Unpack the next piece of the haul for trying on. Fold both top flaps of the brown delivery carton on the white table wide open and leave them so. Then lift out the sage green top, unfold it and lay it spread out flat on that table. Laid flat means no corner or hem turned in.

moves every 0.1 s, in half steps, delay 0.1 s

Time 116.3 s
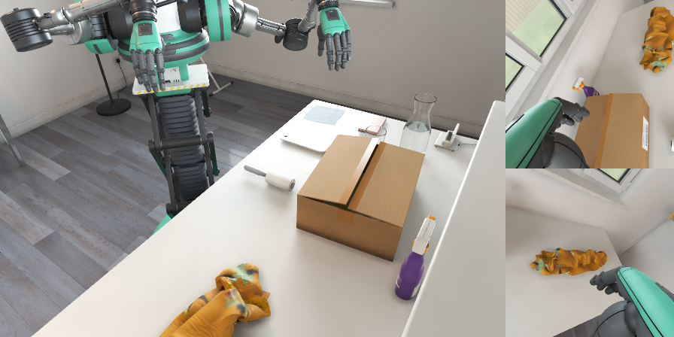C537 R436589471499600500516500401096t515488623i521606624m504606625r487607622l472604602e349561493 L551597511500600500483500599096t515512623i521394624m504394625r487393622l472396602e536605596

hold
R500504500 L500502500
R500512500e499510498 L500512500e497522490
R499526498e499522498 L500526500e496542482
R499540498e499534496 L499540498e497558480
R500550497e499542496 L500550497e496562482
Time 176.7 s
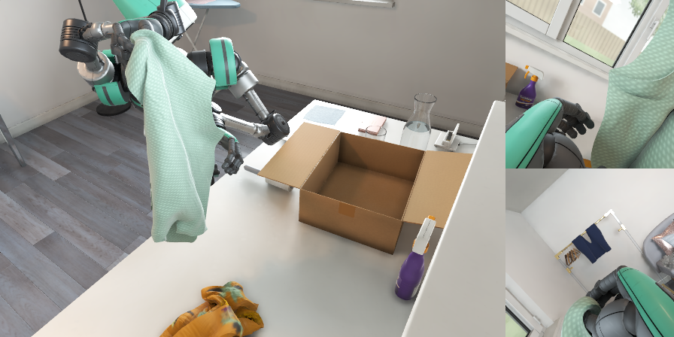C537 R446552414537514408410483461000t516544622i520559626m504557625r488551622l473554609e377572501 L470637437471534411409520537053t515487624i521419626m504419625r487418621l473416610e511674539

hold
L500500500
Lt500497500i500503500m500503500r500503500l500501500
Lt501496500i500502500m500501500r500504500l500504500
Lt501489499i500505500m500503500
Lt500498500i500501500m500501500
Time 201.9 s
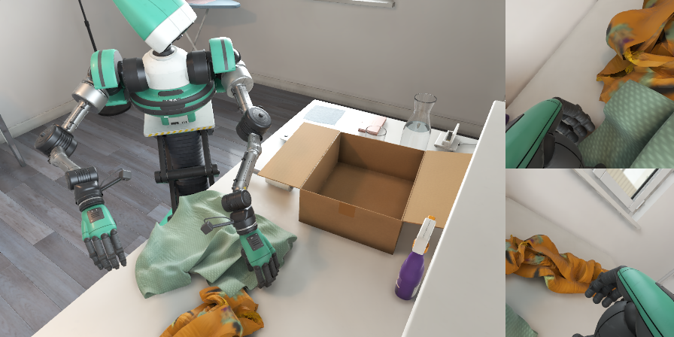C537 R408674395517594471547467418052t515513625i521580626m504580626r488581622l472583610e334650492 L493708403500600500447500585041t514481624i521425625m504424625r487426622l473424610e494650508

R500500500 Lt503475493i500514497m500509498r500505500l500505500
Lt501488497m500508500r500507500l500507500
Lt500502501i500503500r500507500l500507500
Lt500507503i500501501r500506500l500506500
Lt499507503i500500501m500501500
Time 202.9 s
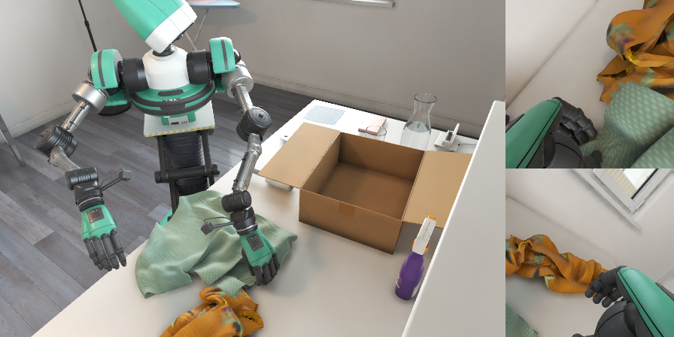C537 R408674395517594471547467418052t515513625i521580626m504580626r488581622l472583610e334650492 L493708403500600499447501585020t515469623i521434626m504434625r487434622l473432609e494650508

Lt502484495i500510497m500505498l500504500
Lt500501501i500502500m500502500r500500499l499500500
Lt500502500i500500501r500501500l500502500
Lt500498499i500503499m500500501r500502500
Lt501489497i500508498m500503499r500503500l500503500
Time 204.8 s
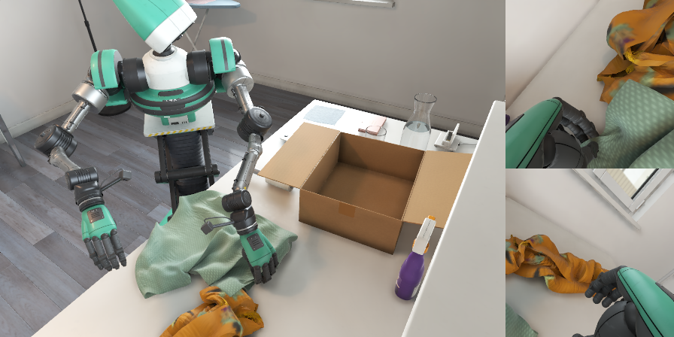C537 R408674395517594471547467418052t515513625i521580626m504580626r488581622l472583609e334650492 L494708403501600498448502585000t515455621i522441625m504441624r487445622l473443609e495650509

L542484495484506490500i499516494m501507498
L546490494481506489500t503480491
L548496493483504491500
L549500492483504491500t504479490i500517494m500507497r500501500l500501500
L549500492483504491500
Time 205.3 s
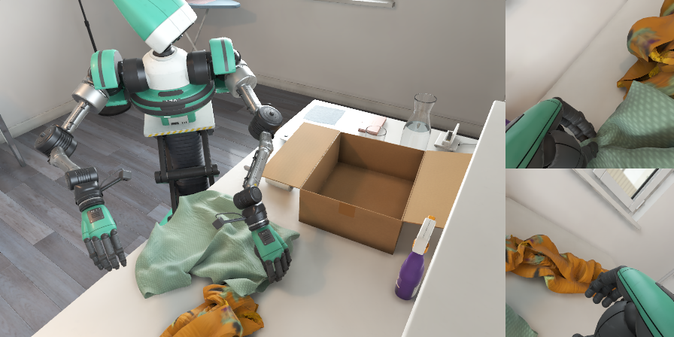C537 R408674395517594471547467418052t515513625i521580626m504580626r488581622l472583609e334650492 L504706401509598484452518586000t515455622i520441625m504442625r487446622l473444609e504652514

L541502494485502491500r500502500
L530500497488502494500i498518493m500508497l500501500
L516500498t503479490
Ll500501500
hold
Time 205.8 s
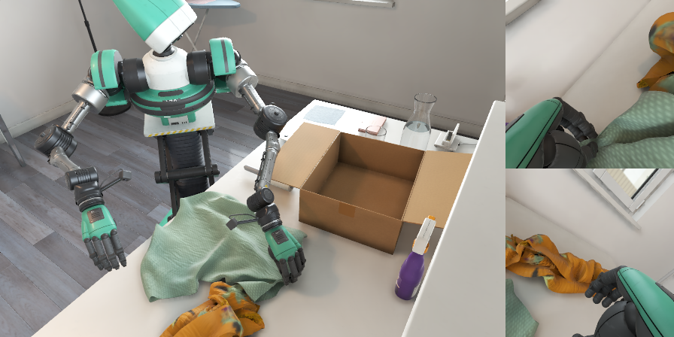C537 R408674395517594471547467418052t515513625i521580626m504580626r488581622l472583610e334650492 L513706399514595473456531584000t514455622i520442626m504443625r487448622l473446609e508653517

Lt505478489m501508496r500501500l500501500
hold
Li500519492
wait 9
Lt504484492i501515494m501505497r500498500l499498500
Lt503501499i502503498m500496499r500490500l499493501
Lt502518502i502491499m500489500r500485500l499484500
Lt501522503i500488500m500488500r501488500
Lt500521503i500488501r501492499l500492500
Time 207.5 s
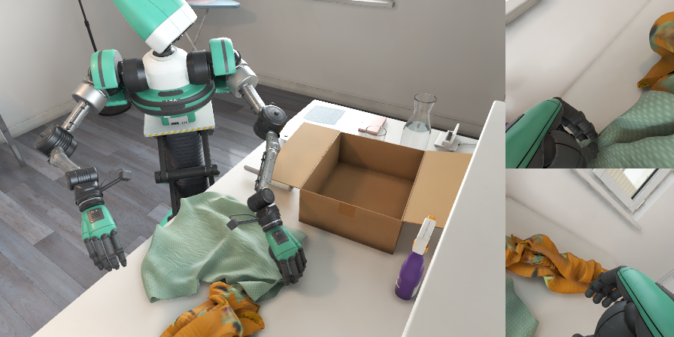C537 R408674395517594471547467418052t515513625i521580626m504580626r488581622l472583610e334650492 L514706399514595473456531584003t515458622i521441625m504439624r487440622l472439610e508653517

L500498500t499509501i500495500r500494499l501494500
hold
hold
hold
hold
hold
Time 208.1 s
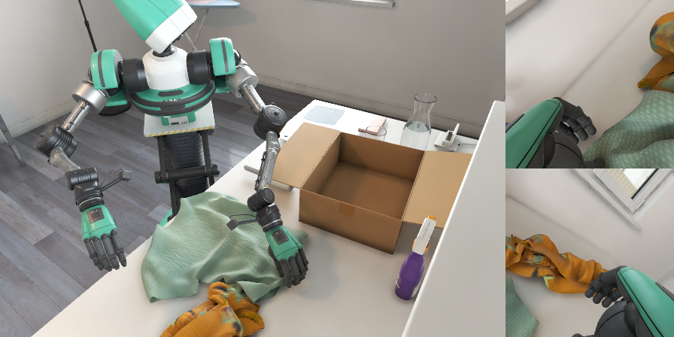C537 R408674395517594471547467418052t515513625i521580626m504580626r488581622l472583610e334650492 L514706399514595473456531584032t515477624i521430625m504430625r487430621l473428609e508653517

Lt500501500i500499500m500499500r500499500l500499500
L503486500t500503500i500497500m500497500r500497500l500497500
L504468502t500501500i500499500m500499500r500499500l500499500
L505446506500498500500t500506500i500494500m500494500r500494500l500494500
L504428518504496502500t500501500i500499500m500499500r500499500l500499500e533474510
L500420536511492507500t500506500i500494500m500494500r500494500l500494500e541468516
L495426555517490512500t500501500i500499500m500499500r500499500l500499500
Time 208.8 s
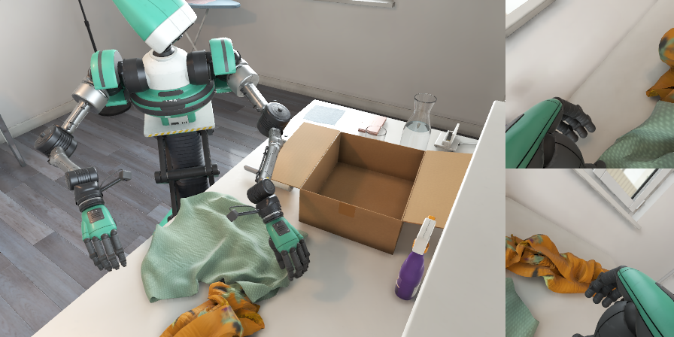C537 R408674395517594471547467418052t515513625i521580626m504580626r488581622l472583609e334650492 L514696400514595474455530584041t515481624i521425625m504425625r487425621l473423609e512650518

L492432567521486514500t500505500i500495500m500496500r500495500l500495500
L491434573523486513500t501501500i500499500m500499500r500499500l500499500
L491436570523486513500t501503500i500497500m500497500r500497500l500497500
L494442563520488512500t500501500i500499500m500499500r500499500l499500500
L493454549516490510500t500502500i500498500m500498500r500498500l500498500
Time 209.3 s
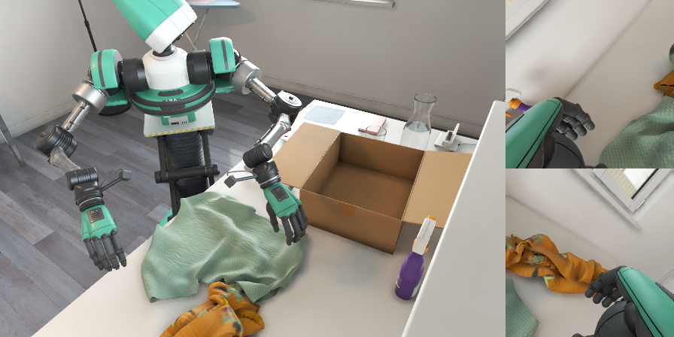C537 R408674395517594471547467418052t515513625i521580626m504580626r488581622l472583609e334650492 L513680416507599489444513582048t515484624i521422625m504422625r487421621l473419610e522644523

L494468535513494507500
L498482520509496505500
hold
hold
L511518507
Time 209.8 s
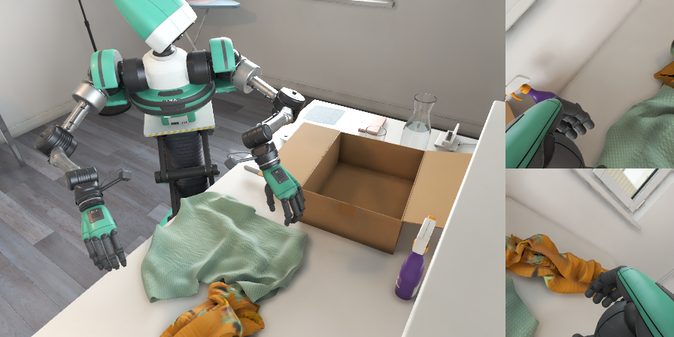C537 R408674395517594471547467418052t515513625i521580626m504580626r488581622l472583609e334650492 L511671426500600500439500579052t515486624i521420625m504420625r487419621l473417610e524642525

L527538515500502500500
L544564524500504500500e526514540
L555578528500506500500e531516549
L557588531500506500500e527518550
L553586529e520520545
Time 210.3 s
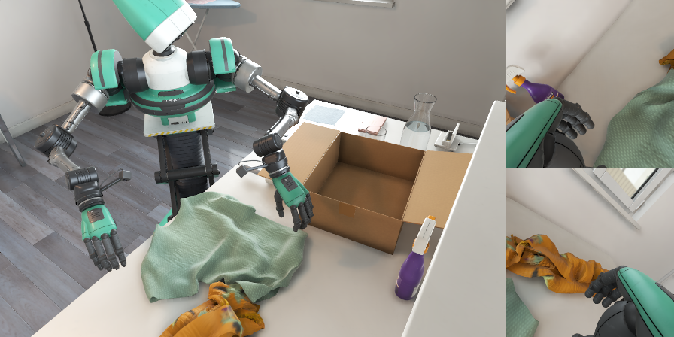C537 R408674395517594471547467418052t515513625i521580626m504580626r488581622l472583609e334650492 L519683429501600500441500580052t515486624i521420625m504419625r487419621l473417610e528644531

L539570520500504500500e512516531
L523560513e504514518
L508550504
L501546502
L500544500
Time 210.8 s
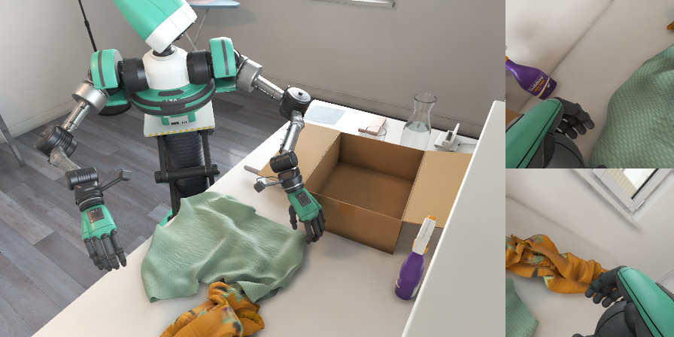C537 R408674395517594471547467418052t515513625i521580626m504580626r488581622l472583610e334649492 L528699434500600500443500582052t515486624i521420625m504419625r487419621l473417610e531648538

L500538500
L500522500
hold
L500504503
hold
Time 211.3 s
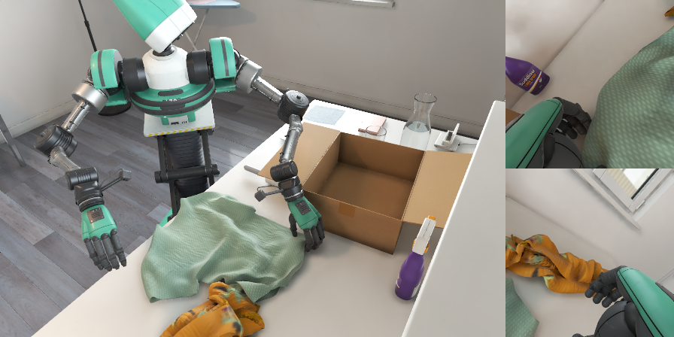C537 R408674395517594471547467418052t515513625i521580626m504580626r488581622l472583610e334650492 L528708434500600500443500582051t515486624i521420625m504419625r487419621l473417610e529651538

hold
L500504500t500498500i500503500m500503500r500503500l500502500
L500506500t500495500m500501500r500506500l500506500
Lt500498500i500502500m500502500r500502500l499500500
Lr500504500l499504500
Lt501487498i500506499m500504499r500504500l500504500
Lt501498500i500502500m500502500r500502500l500500499
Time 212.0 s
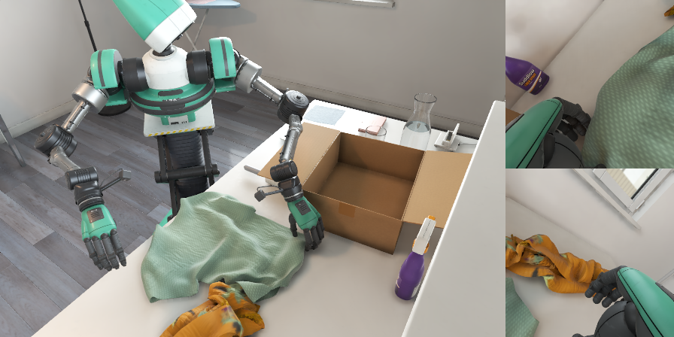C537 R408674395517594471547467418052t515513625i521580626m504580626r488581622l472583610e334650492 L528708434500600500443500582048t514485624i521422625m504422625r487423621l472420610e529651538

Lt501496500i500502500r500502500l500503500
Lt501491499i500505500m500503500r500503500l500504500
Lt502486498i500508499m500505499
Lt502483497i500509499m500506499r500503500l500504500
Lt501484496i500509498m500507499r500504500l500504500
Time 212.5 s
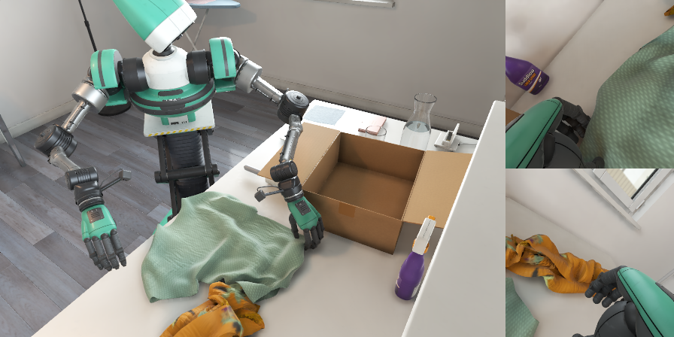C537 R408674395517594471547467418052t515513625i521580626m504580626r488581622l472583610e334650492 L528708434500600500443500582030t515473623i521430625m504426625r487429621l473426609e529651538

Lt500492498i500506499r500505500l500505500
Li500504500m500505500r500505500l500505500
Lt500501501r500504500l500504500
Lt501494499i499505499m500504500r500503500l500504500
Li499505499r500503500l500503500
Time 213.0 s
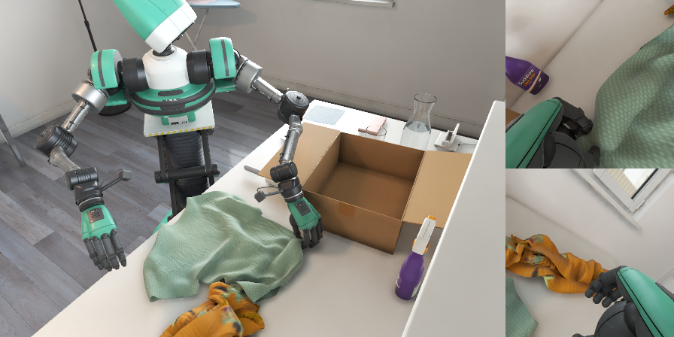C537 R408674395517594471547467418052t515513625i521580626m504580626r488581622l472583609e334650492 L528709434500600500443500582011t516462621i521437624m504434624r487435621l473433609e529651538

Lt501487496i499509498m500505499r500503500l500503500
Li500509498m500504499r500503500l500503500
Lt502485494i500511497m500505499r500503500l500503500
Lt502485494i500512496m501506499r500503500l500503500
Lt502484493i500513496r500503500
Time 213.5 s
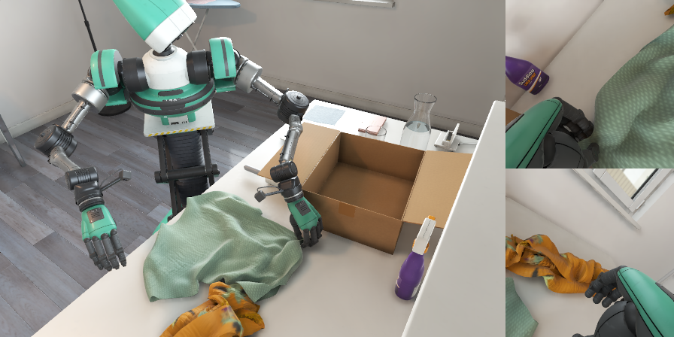C537 R408674395517594471547467418052t515513625i521580626m504580626r488581622l472583610e334650492 L528708434500600500443500582003t516457621i521440624m504439624r487440621l473438609e529651538

Lt502483492i499514495m500506498l500502500
Lt502482492m500506498r500502500l500502500
Li499515495m500506498r500502500l500502500
Ll500502500
Lt502482492m500506498r500502500l500502500
Lt502481491i499516494m500507497
hold
Lr500501500l500501500
hold
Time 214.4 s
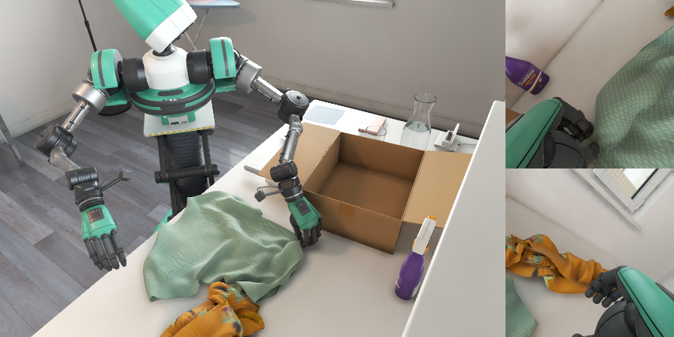C537 R408674395517594471547467418052t515513625i521580626m504580626r488581622l472583609e334650492 L528708434500600500443500582001t516457621i520440625m503442624r487445621l473443609e529651538

L506498501503500498500
L513490500508500494500
L524488499511500489500i500517494
L532490498512500486500m501506498
L537494499510502484500t502480491
L539496498509502483500m501507498r500501500l500501500
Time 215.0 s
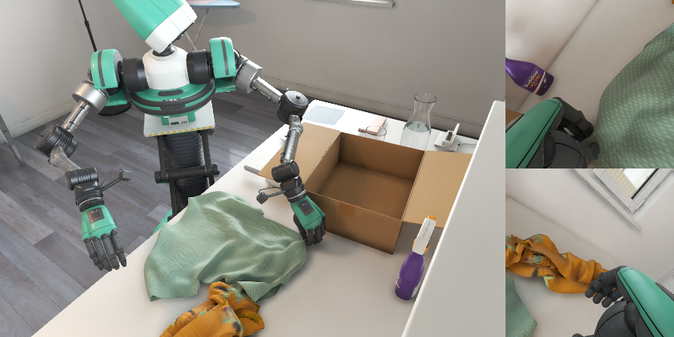C537 R408674395517594471547467418052t515513625i521580626m504580626r488581622l472583610e334650492 L532707434506600506443499582001t516457621i520440625m503442624r487446621l473444609e528650536

L534500498508502484500
L524502499506500488500t502479490i500518494
L514500499502500493500m500508497r500501500l500501500
L506500501
Lt502478490i499519493r500502500l500502500
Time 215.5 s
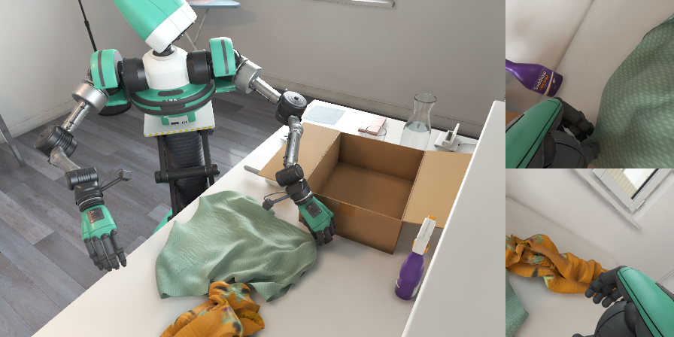C537 R408674395517594471547467418052t515513625i521580626m504580626r488581622l472583610e334650492 L540706434518597513444500583000t517457622i521440626m504443625r487447621l473445609e527649533

Lt502477489m501508496
hold
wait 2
Lt501483492i500514494m500505497r500497501l499497500
Lt499500499i501503498m500496499r500492500l499492500
Lt498515502i501493499m500489500r500488500l500486500
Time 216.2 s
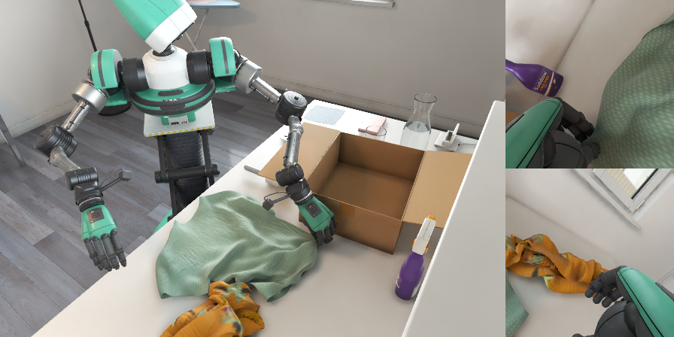C537 R408674395517594471547467418052t515513625i521580626m504580626r488581622l472583610e334650492 L540706434519597512444500583001t517457622i521440626m504443625r487447622l472445609e527649533

Lt498519502i500491499m500489500r500485500l500488500
Lt498519502i500490500m500491500
Lt500508501i500495500m500497500l500494500
Lt500501500i500499500
hold
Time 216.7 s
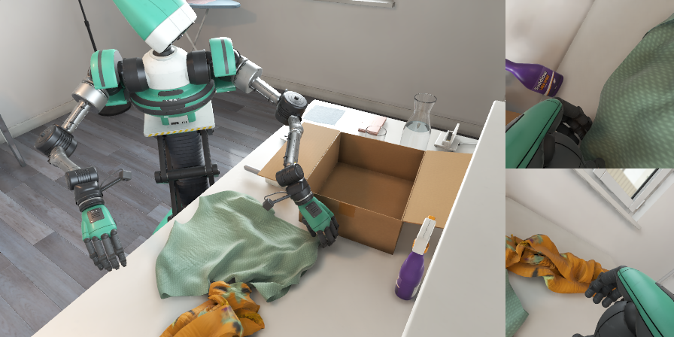C537 R408674395517594471547467418052t515513625i521580626m504580626r488581622l472583609e334650492 L540707434519597512444500583032t515477624i521430625m504431625r487431622l472431609e527649533

hold
L500498500t500501500i500498500m500498500r500498500l500498500
L499484496t500503500i500497500m500497500r500496500l500497500
L497464490t500502500i500498500m500498500r500498500l500498500
L488438484498498501500t500506500i500494500m500494500r500494500l500494500
L474420483498498504500t500502500i500499500m500498500r500498500l500498500e502474483
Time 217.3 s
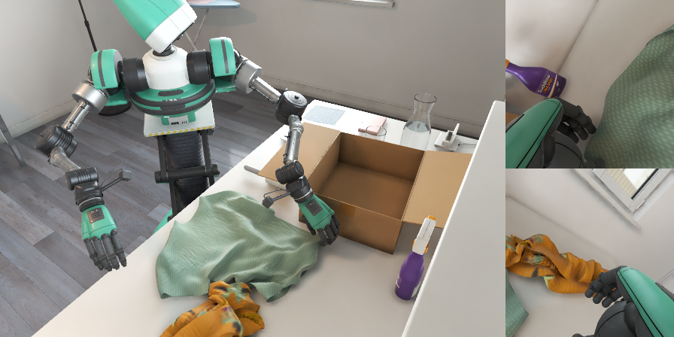C537 R408674395517594471547467418052t515513625i521580626m504580626r488581622l472583609e334650492 L540703433519597512444500583034t515478624i521428625m504429625r487428622l473426610e527648532

L452414484493496508500t500506500i500495500m500494500r500495500l500495500e502474486
L434418491491494512500t500502500i500499500m500499500r500499500l500499500e501480489
L425422495488492514500t500505500i500495500m500496500r500496500l500496500
L421426496490492516500t500501500i500499500m500499500r500499500l500499500
L419428500491492515500t500503500i500497500m500497500r500496500l500497500
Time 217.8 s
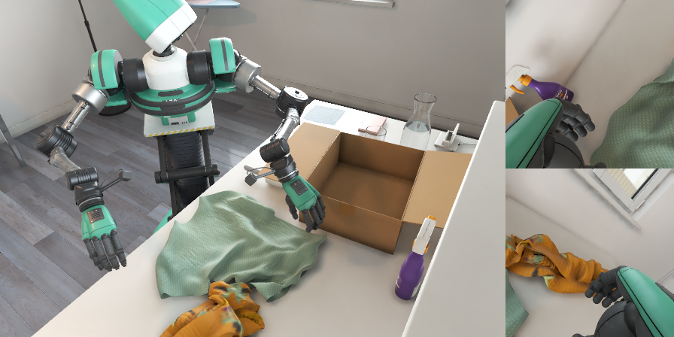C537 R408674395517594471547467418052t515513625i521580626m504580626r488581622l472583610e334650492 L525681429509599505440501580046t515484624i521423625m504423625r487422622l473420610e527643529

L415434508493492513500i500499500m500499500r500498500
L412444523495494509500t501503500i500498500m500498500r500498500l500498500
L408458539497494505500r500499500
L407470550498494504500e495500494
L406480556e492500493
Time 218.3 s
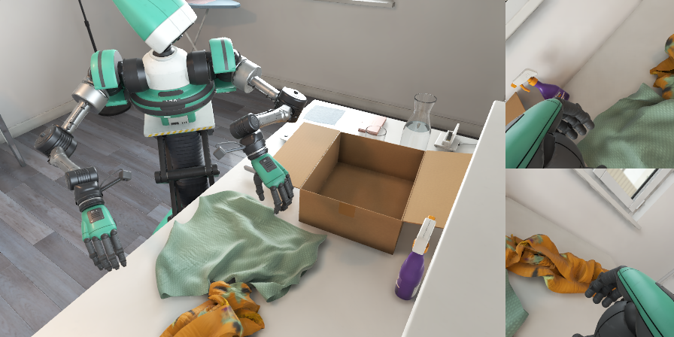C537 R408674395517594471547467418052t515513625i521580626m504580626r488581622l472583609e334650492 L502667435501600500435501576051t515487624i521420625m504420625r487420622l473418610e525642526

L406482558501496502500e487504487
L406484558503496500500e480506480
L407484560503496500500e477500474
L408482557502496499500e481478472
L412484556502496499500e484458470
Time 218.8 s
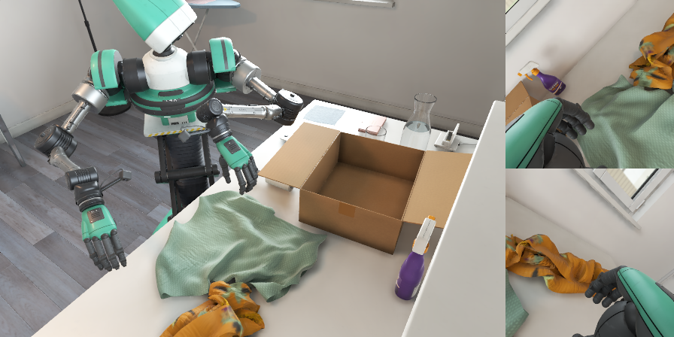C537 R408674395517594471547467418052t515513625i521580626m504580626r488581622l472583609e334650492 L481663448500600499432500573052t515487624i521420625m504420625r487419622l473418610e522643523

L417484553501496502500e488432469
L435488543e490432475
L457492529503498500500e490446480
L477496516e490470487
Le496488495
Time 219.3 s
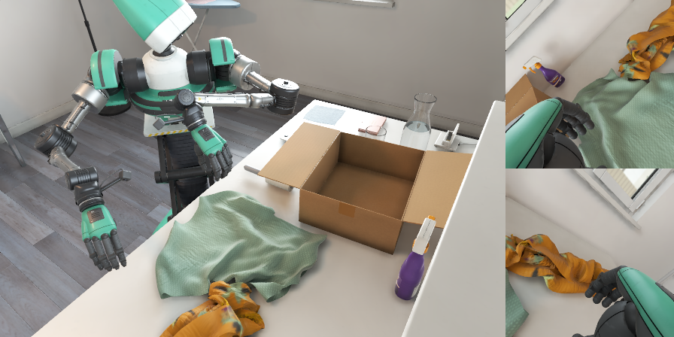C537 R408674395517594471547467418052t515513625i521580626m504580626r488581622l472583610e334650492 L462659461501600500430501571052t515487624i521420625m504420625r487419622l473418610e519629516

hold
hold
R500504500 L500504500
R502520499e492504493 L499518498e501516494
R502542499e485514487 L499538498e504532489
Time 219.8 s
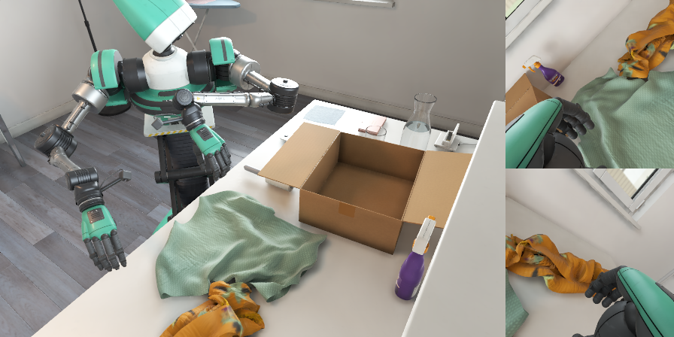C537 R408674395517594471547467418052t515513625i521580626m504580626r488581622l472583610e334650492 L461660461500600500430500571052t515487624i521420625m504420625r487419622l473418610e518628516

R499558498e480530485 L500554497503500500500e507542487
R500554497e482536486 L500554497e509536485
R500546500e485538487 L500546500e509532485
R500530503e485536487 L500534503497500500500e509528485
R500510503e485526487 L500514503e507520487
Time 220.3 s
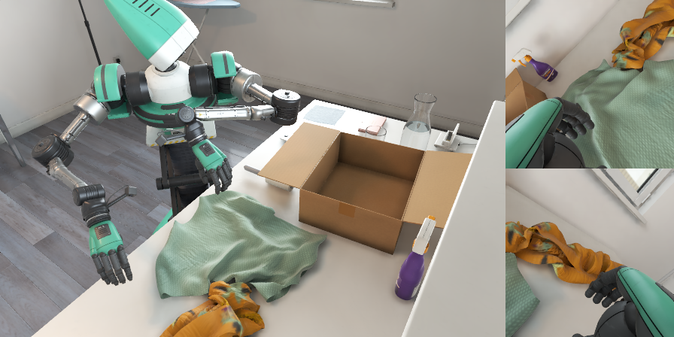C537 R408688394516594471547467418052t515513625i521580626m504580626r488581622l472583609e330657489 L461673460500600501430499571052t515487624i521420625m504420625r487419622l473418610e520637513

R500496503e491508492 L500500503
hold
R501492502 L500494503
R500502503500500500500
hold
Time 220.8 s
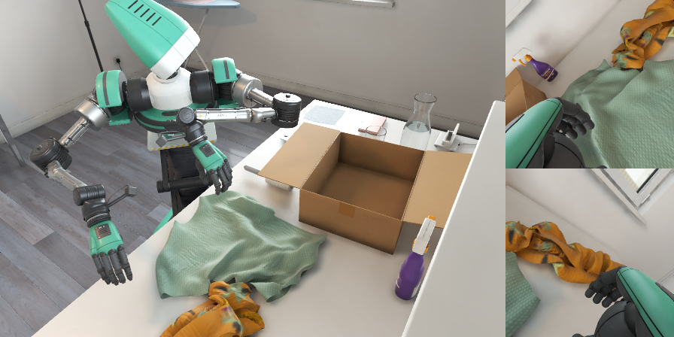C537 R408688395517594471547466418052t515513625i521580626m504580626r488581622l472583609e328660487 L461673461500600500430500571052t515487624i521420625m504420625r487419622l473418610e521639511

R504504499 L506504488500502500500
R510504500504500502500 L516508472499506498500e513490510
R518504501505502503500 L531512453497510500500e517490515
R526506500507502505500 L544516430497514500500e519498518
R531510501509502505500 L553522415496518498500e515508516
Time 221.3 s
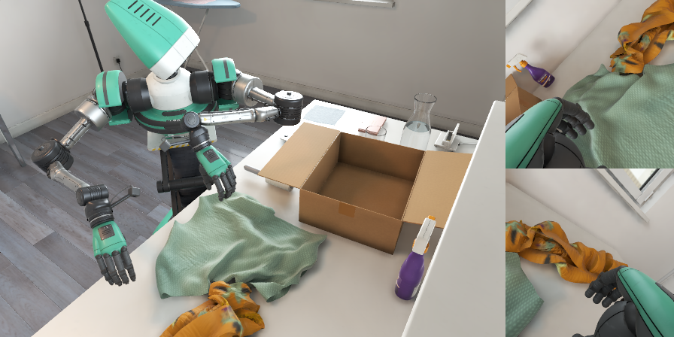C537 R411689395515595473547469417052t515513625i521580626m504580626r488581622l472583609e330660486 L465675454501600499433501575052t515487624i521420625m504420625r487419622l473418610e523638513

R533508500509500505500 L557522407496520498500e513508513
R533510500509500505500 L558524409496522498500e510510510
R533510500509502505500 L560524408496522498500e504510505
R534506501509502505500 L558522406493520498500e499510498
R534506501511502507500 L558522406493520498500e492510493
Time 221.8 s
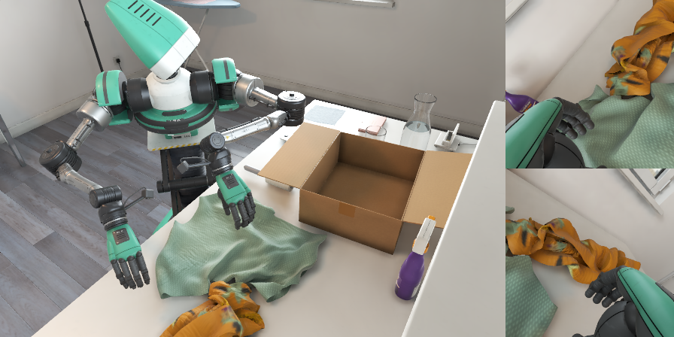C537 R419691395510598481547479414052t515513625i521580626m504580626r488581622l472583609e339659482 L480681430502600497448503585052t515487624i521420625m504420625r487419622l473418610e525640515

R533512500512502506500 L557524407493520498500e487512487
R532506498509502505500 L557522407493520498500
R531512501509500505500 L557524407495522497500
R534508501509500505500 L557522407496522498500
R531510501509502505500 L552526414494518499500
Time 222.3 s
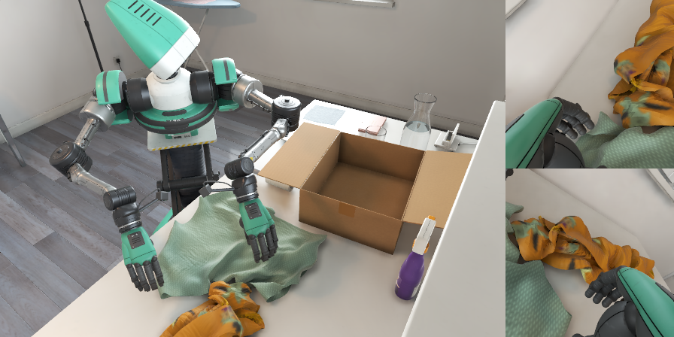C537 R427694395505599490547489412052t515513625i521580626m504580626r488581622l472583609e349657478 L494686406503600493465507593052t515487624i521420625m504420625r487419622l473418610e521642511

R524514502508502504500 L543530428494514499500
R516522500 L531534448496510498500
R508524501 L517538466499506498500
R503528500500500500500 L508542478
R501530502 L503542485500502500500
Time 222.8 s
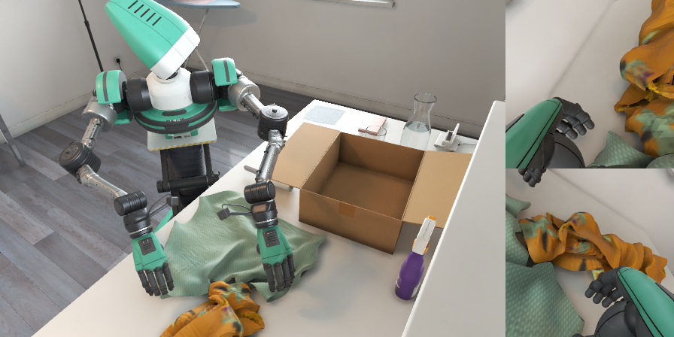C537 R432699395503600495546494411052t515513625i521580626m504580626r488581622l472583609e357657477 L503695391502600492474509596052t515487624i521420625m504420625r487419622l473418610e510646503

R501532502 L503544488501500502500
R500532500 L504544489
R500530500 L503540490502500499500
R500528500 L501538492502500499500
R500520500 L499526493
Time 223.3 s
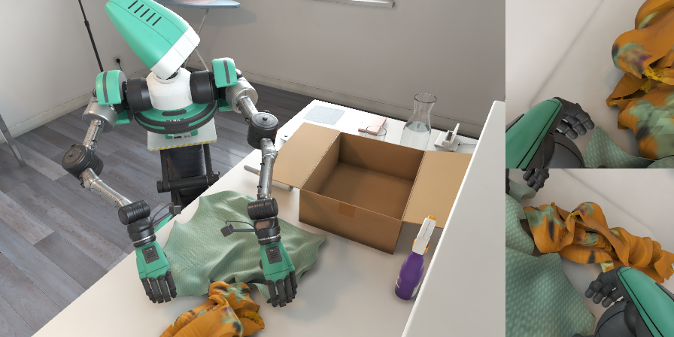C537 R432707395503600495546495412052t515513625i521580626m504580626r488581622l472583609e358660478 L504706388502600493474507596052t515487624i521420625m504420625r487419622l473418610e501650500

L500512497
R498506501 L502510499500500500500t500499500
Lt500499500
L502508499
Rt500501500i500499500m500498500r500499500 Lt501498501i500501500m500501500r500501500l500499500
